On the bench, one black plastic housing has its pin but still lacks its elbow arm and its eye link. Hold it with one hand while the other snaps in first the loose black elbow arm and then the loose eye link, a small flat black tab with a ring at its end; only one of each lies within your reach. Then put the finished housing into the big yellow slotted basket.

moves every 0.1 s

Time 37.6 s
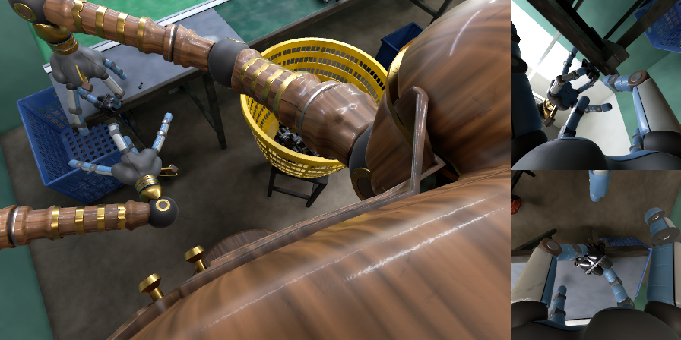C566 R383650374497600493402499521053t500464678i616500677m500537679r384500677e485605364 L399656348444500583500600500045t500533679i646500657m500468679r354500657e353606259

R501507499
hold
hold
hold
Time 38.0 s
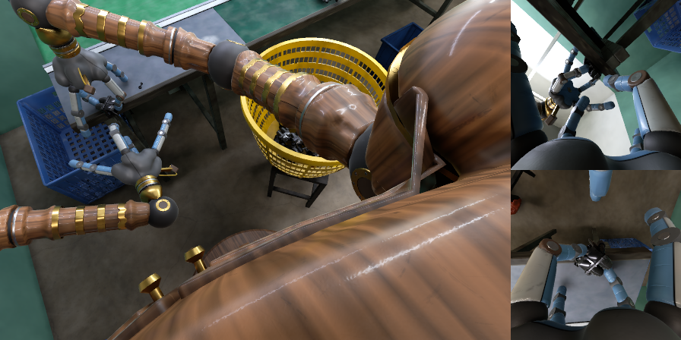C566 R383652374497600493402499521053t500464678i616500677m500537679r384500677e485605363 L399656348444500583500600500045t500533679i646500657m500468679r354500657e353606260

L498499506e498505492
L493498514e497511484
L488498521e496515478
L486497526e498518475
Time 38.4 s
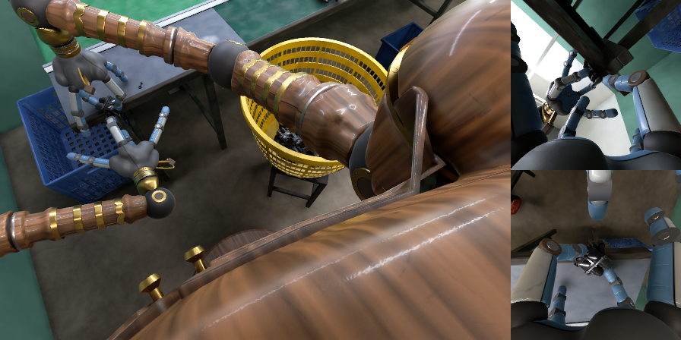C566 R383652374497600493402499521053t500464678i616500677m500537679r384500677e485605363 L395655355443500582500600500045t500533679i646500657m500468679r354500657e352610254

L484497529500501500500e499515480
L484497528
L487498523
L490498517
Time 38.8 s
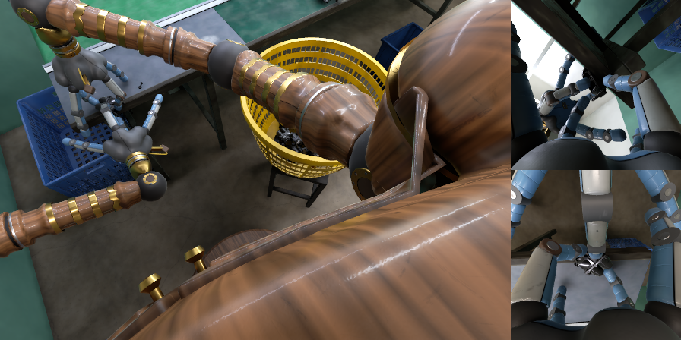C566 R383652374497600493402499521053t500464678i616500677m500537679r384500677e485605363 L389655366444500583500600500045t500533679i646500657m500468679r354500657e352614250

L493499511
L495498507
L498499504
hold
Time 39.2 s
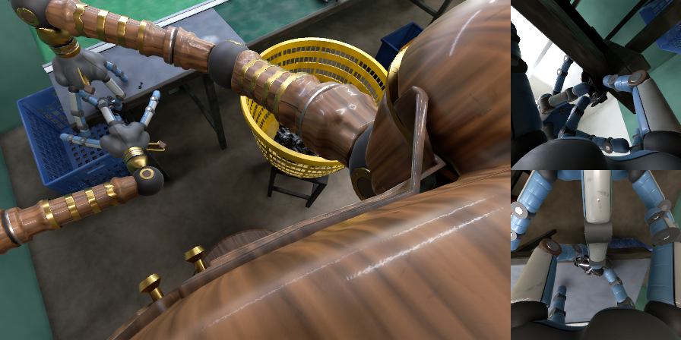C566 R383652374497600493402499521053t500464678i616500677m500537679r384500677e485605363 L387655369444500583500600500045t500532679i646500657m500468679r354500657e352613250

L501499500
Lt500498500m500503500
Lt500496500m500505500
Lt500495500m500505500
Lt500496500m500505500
Lt500496500m500505500
